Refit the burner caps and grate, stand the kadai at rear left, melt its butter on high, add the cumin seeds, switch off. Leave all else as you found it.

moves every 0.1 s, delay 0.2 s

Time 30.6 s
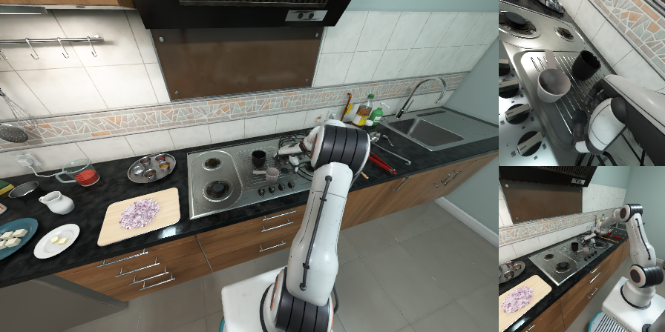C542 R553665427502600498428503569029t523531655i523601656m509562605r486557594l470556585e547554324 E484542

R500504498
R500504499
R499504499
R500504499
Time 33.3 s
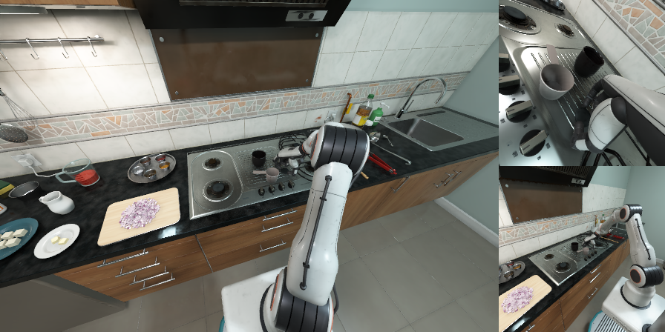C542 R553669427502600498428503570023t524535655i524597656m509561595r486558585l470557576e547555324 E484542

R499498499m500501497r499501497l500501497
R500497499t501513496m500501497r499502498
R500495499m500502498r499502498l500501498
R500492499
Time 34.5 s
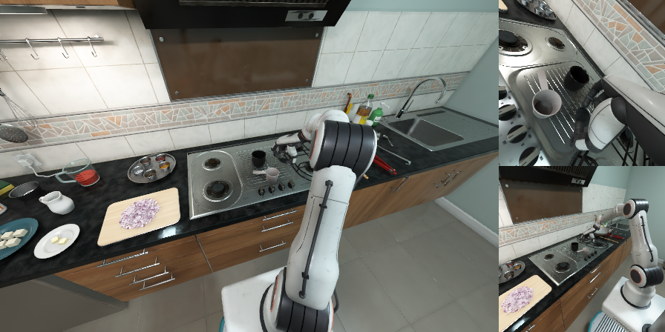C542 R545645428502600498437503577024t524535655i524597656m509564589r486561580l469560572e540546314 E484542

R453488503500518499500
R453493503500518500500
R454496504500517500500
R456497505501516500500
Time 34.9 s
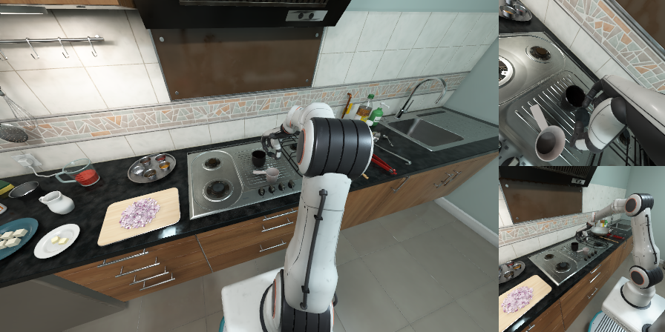C542 R525639430502600497459503591024t524535655i524597656m509564589r486561580l469560572e531541307 E484542

R457498505501516500500
R458498506501515500500
R457498507501515500500
R455499507501516500500
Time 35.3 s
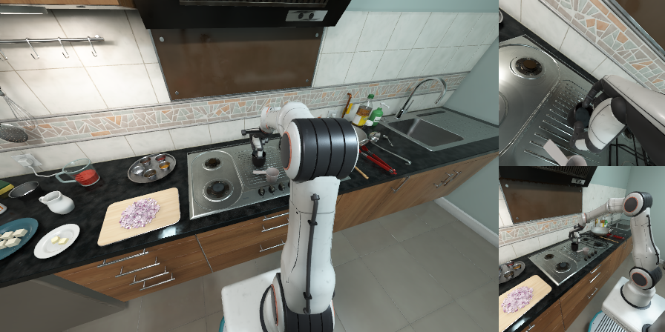C542 R504638434501600497484503599024t524535655i524597656m509564589r486561580l469560572e524541306 E484542

R453500508501516499500
R451501510500516499500
R449502512500516500500
R450503512501516500500
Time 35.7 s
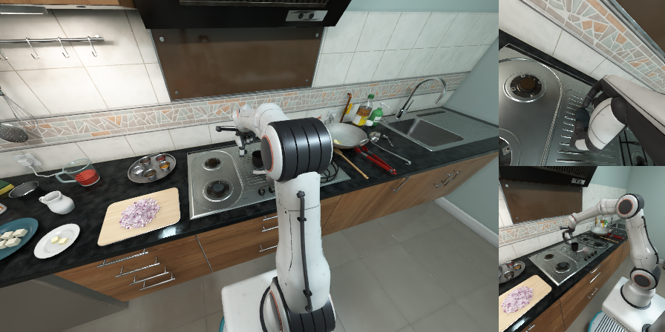C542 R485638438500600497505503600024t524535655i524597656m509564589r486561580l469560572e515544312 E484542

R449502511501516500500
R449502511501515500500
R450504512501515500500
R453510511500514499500
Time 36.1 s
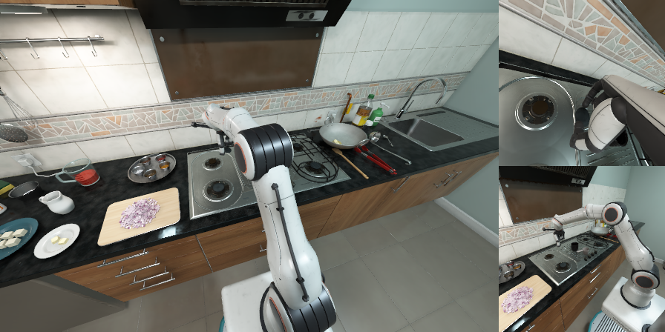C542 R460640445499600497531503595024t524535655i524597656m509564589r486561580l469560572e502554321 E484542

R458517510500513500500
R470527507501509500500
R483532504501505500500
R493527501
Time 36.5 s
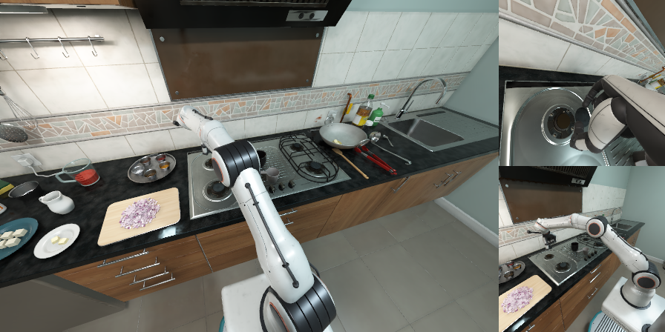C542 R445647449500600498547502588024t524535655i524597656m509564589r486561580l469560572e488571331 E484542

R499516500
R502506499500500501500
hold
hold
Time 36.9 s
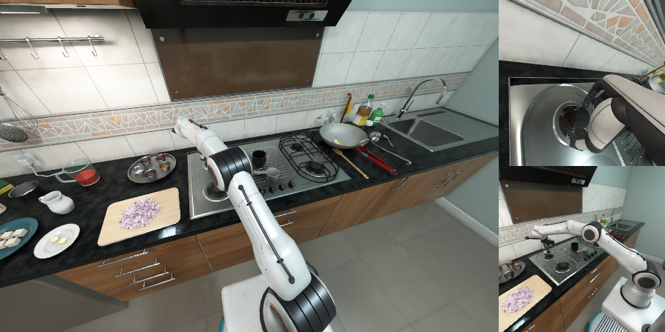C542 R443656449499600498548502587024t524535655i524597656m509564589r486561580l469560572e486575333 E484542

hold
hold
hold
R503498500
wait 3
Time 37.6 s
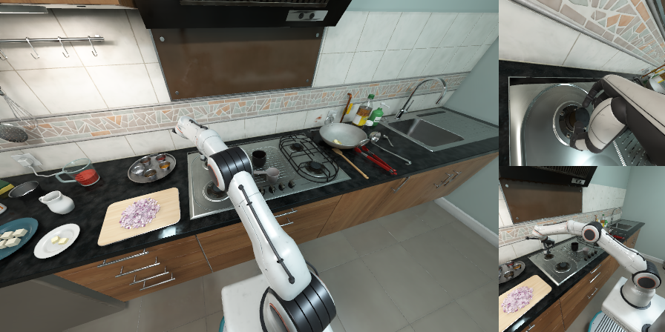C542 R443656449499600498548502588024t524535655i524597656m509564589r486561580l469560572e487575333 E484542

R502507499
R503516500
R504520500
R503517500
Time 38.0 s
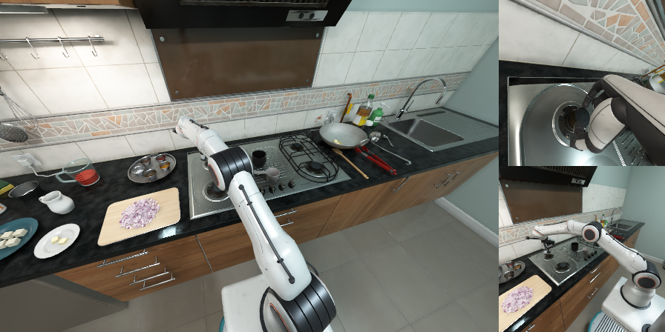C542 R443658449499600497548503588024t524535655i524597656m509564589r486561580l469560572e486576333 E484542

R502513500
R502508500
R502503499
R501502499
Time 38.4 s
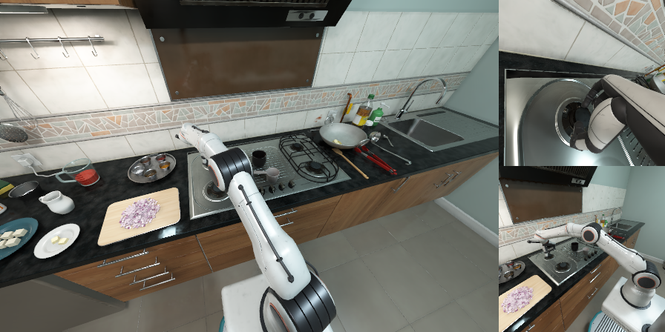C542 R444665450499600498548503588024t524535655i524597656m509564589r486561580l469560572e486577334 E484542

hold
R501501499
R501499499
hold
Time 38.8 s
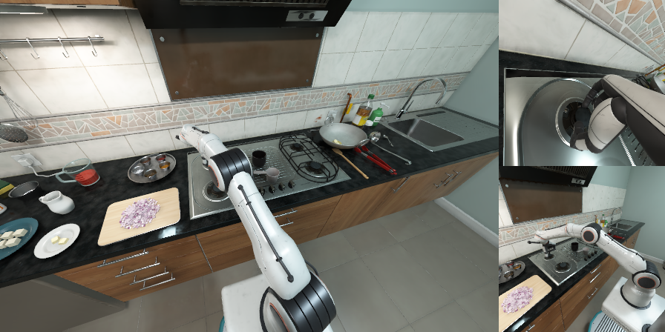C542 R444665450499600498548503588024t524535655i524598656m509564589r486561580l469560572e486577334 E484542

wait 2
Rt501511496i501490497
Rt500504499i500496499
Rt500499500i500501500
hold
Rt500498500i500502500
Rt500497500i500503500
Rt499495504i499505505m500500501r500500501l500500501
Rt497496505i498505506m500499507r500500504l500499502
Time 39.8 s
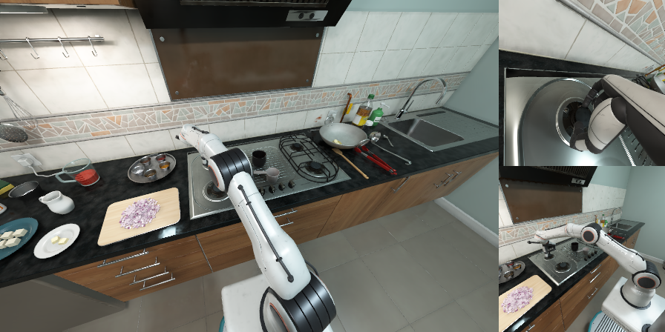C542 R444666450499600497548503588028t524532655i524600656m509564589r486561580l469560572e486578334 E484542

Rm500497510r500499506l501497507
Rm500498511r500498506l501498504
Rt500499501m500500508l501498507
Rt500499501m500501505r500496506l501499506
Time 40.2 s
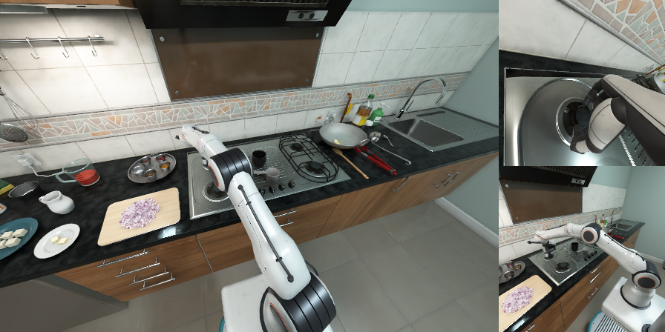C542 R444666450499600497548503588032t521529660i522605662m509561601r486559587l469557578e486577334 E484542

Rm500500503r500497505l501499506
Rm500500502r500499504
Rt501500500r500501502
Rr500501502
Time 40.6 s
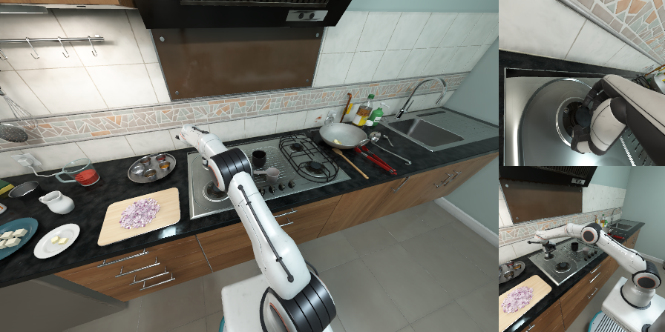C542 R444666450499600498548503588034t521528661i522605662m509562605r486557592l470555585e486577334 E484542

R501495499
R501490499
R501487496
R500489491
R498493485
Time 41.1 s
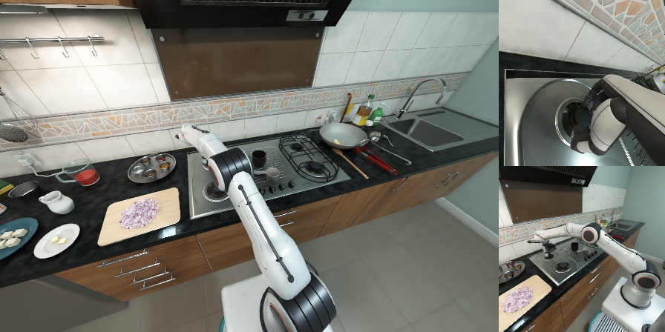C542 R444663450499600498548502588033t522528661i522605662m509562605r486557594l470556585e486576333 E484542

R496497480
R496499481
R498499486
R501499493
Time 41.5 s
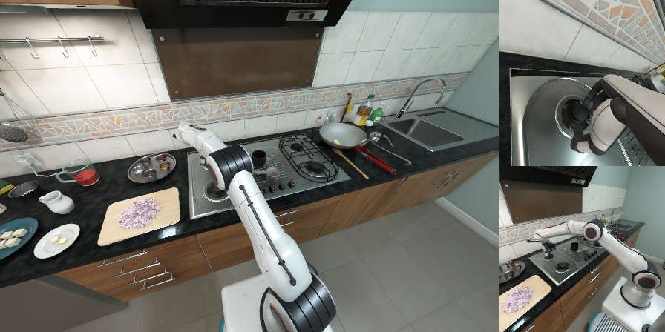C542 R442661443499600498548502588033t522528661i522605662m509562605r486557594l470556585e487570329 E484542

hold
R501500499
hold
hold
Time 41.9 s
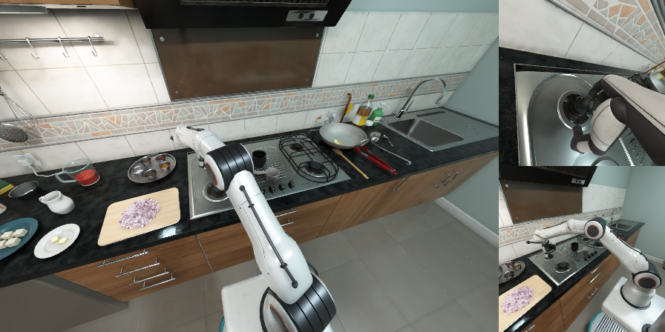C542 R442661441499600498548502588033t522528661i522605662m509562605r486557594l470556585e487569328 E484542

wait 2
R501501500
R501502500
R502503499
R501499499
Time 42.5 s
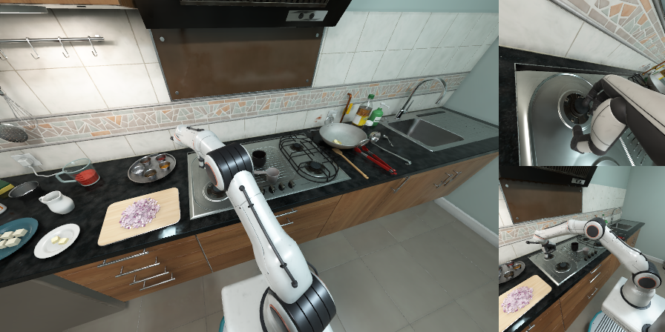C542 R442662441499600498548503588033t522528661i522605662m509562605r486557594l470556585e486570328 E484542

hold
hold
hold
R502499499
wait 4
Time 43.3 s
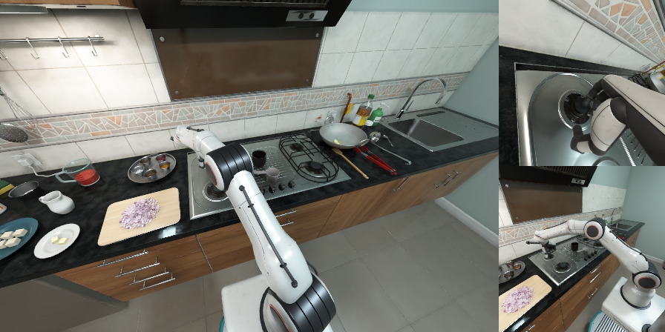C542 R442662441499600498548502588033t522528661i522605662m509562605r486557594l470556585e486569328 E484542

R501500499
R500501499i499500501
R499501499
R499501499
R499501499500500500500
R498501498
hold
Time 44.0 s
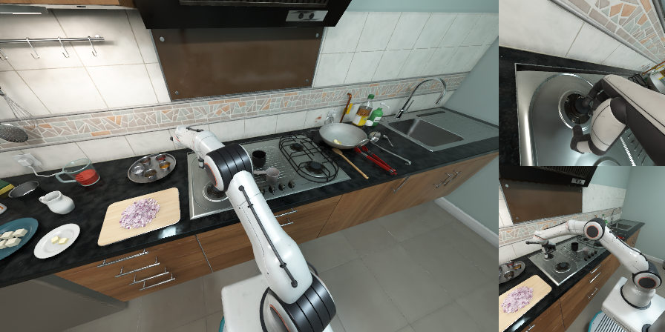C542 R441662441499600498549502587033t522528661i522604662m509562605r486557594l470556585e486570328 E484542

hold
R501500498
R503493493
R506487486499500501500
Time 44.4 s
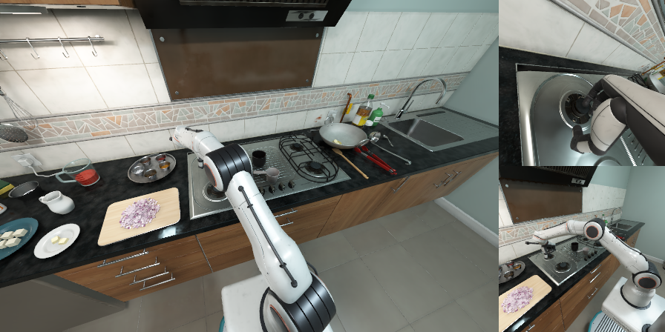C542 R441662440499600498548502587034t522528661i522605663m509562605r486557594l470556585e486570328 E484542

R513487471
R519493457i500500499
R522497450
R523498449
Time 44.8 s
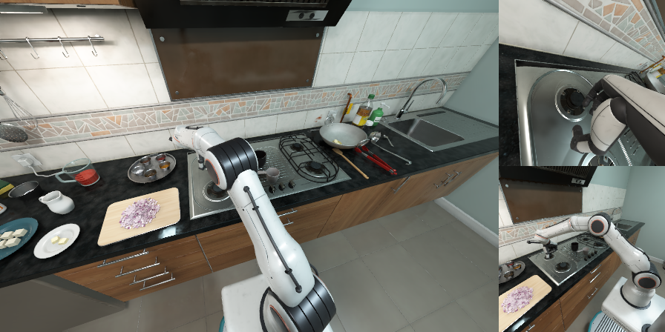C542 R446658426498600498548502588033t522528661i522605662m509562605r486557594l470556585e491558319 E484542

R522499450
R522498449
R522498450
R523498449
